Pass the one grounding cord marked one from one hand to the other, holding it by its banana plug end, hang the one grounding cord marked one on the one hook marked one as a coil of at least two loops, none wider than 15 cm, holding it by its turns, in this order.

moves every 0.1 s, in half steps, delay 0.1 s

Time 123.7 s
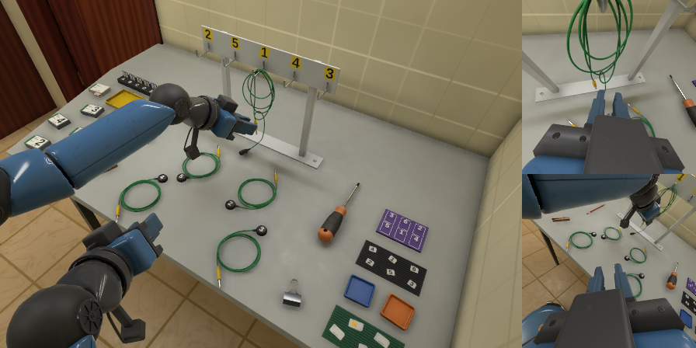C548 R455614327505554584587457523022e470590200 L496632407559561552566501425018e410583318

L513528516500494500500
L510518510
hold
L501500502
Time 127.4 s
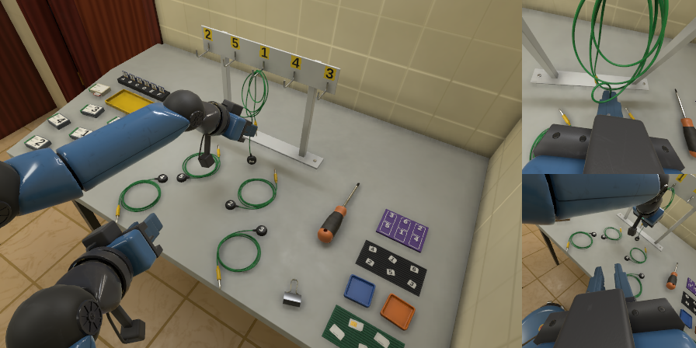C548 R455614327505554584587457523022e470590200 L496628406551567554579488440001e411583316

L487430493467460490500
L490430499463456491500
L493434499460454490500
L496438502460452490500
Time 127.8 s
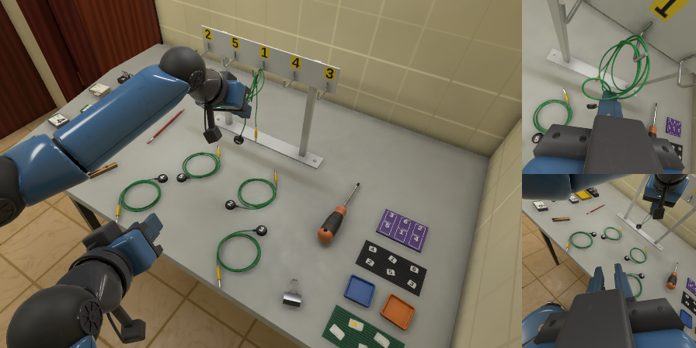C548 R455614327505554584587457523022e470590200 L493615405541576550591473467001e414581318

L497444504459452491500
L497446504459454491500
L497452504460454490500
L498460505460454490500
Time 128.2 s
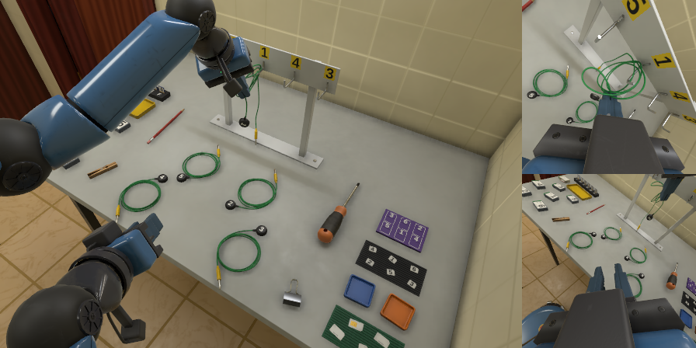C548 R455614327505554584587457523022e470590200 L492602405531587538592462511001e421574327

L499468507460454490500
L501472506460454490500
L501476506461456492500
L502478508466460491500
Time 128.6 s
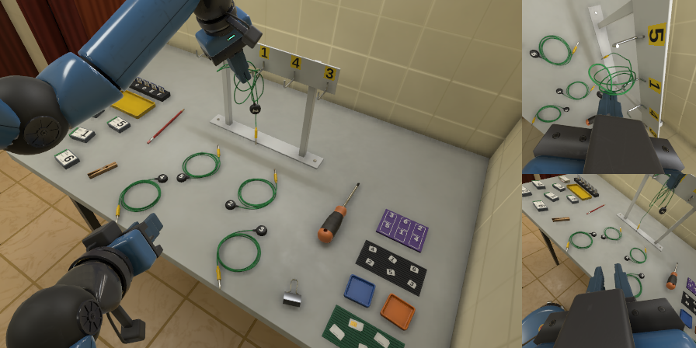C548 R455614327505554584587457523022e470590200 L492594406528594518575467558001e427563339

L503484505476470493500
L501490502485482497500
L500494500493492499500
hold
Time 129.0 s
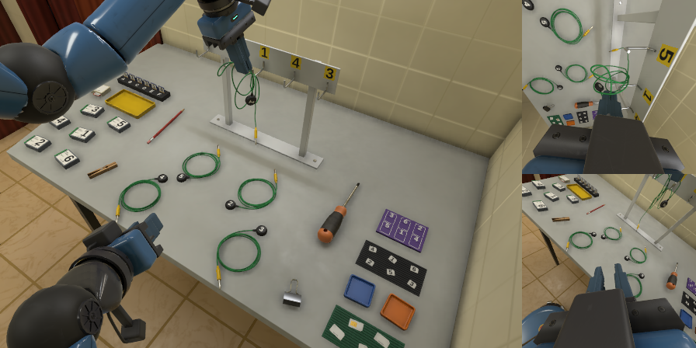C548 R455614327505554584587457523022e470590200 L492591407529595508561475575001e428559343

hold
hold
hold
hold
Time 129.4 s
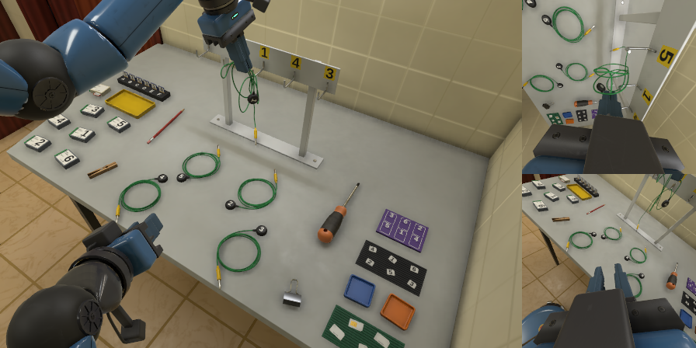C548 R455614327505554584587457523022e470590200 L492591407529595508560476576001e428558343

hold
hold
hold
hold
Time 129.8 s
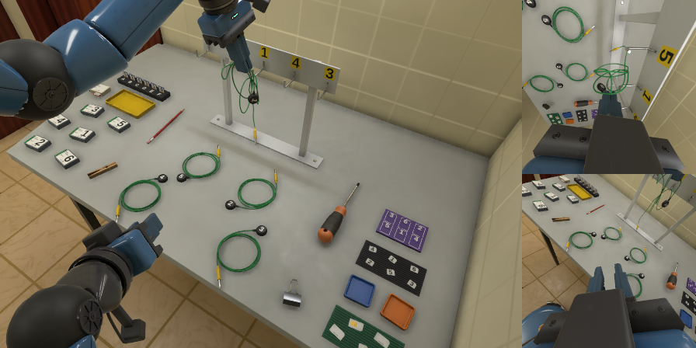C548 R455614327505554584587457523022e470590200 L492591407529595508560476576001e428558343

hold
hold
hold
hold
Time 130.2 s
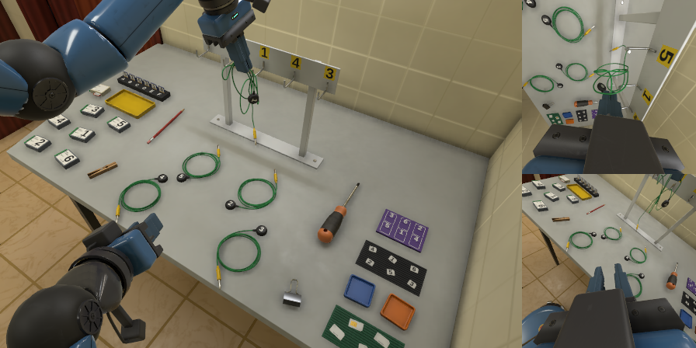C548 R455614327505554584587457523022e470590200 L492591407529595508560476576001e428558343

hold
hold
hold
hold
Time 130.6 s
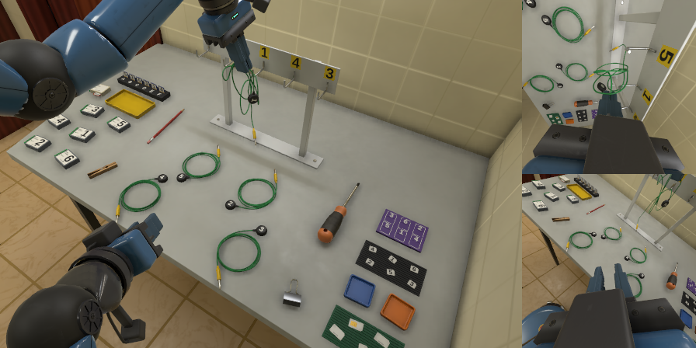C548 R455614327505554584587457523022e470590200 L492591407529595508560476576001e428558343

hold
hold
hold
hold
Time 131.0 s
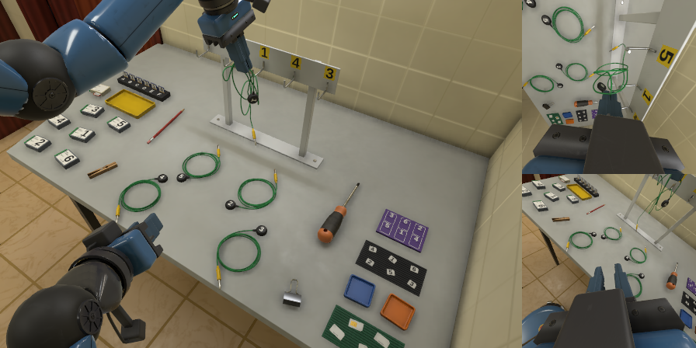C548 R455614327505554584587457523022e470590200 L492591407529595508560476576001e428558343

hold
hold
hold
hold
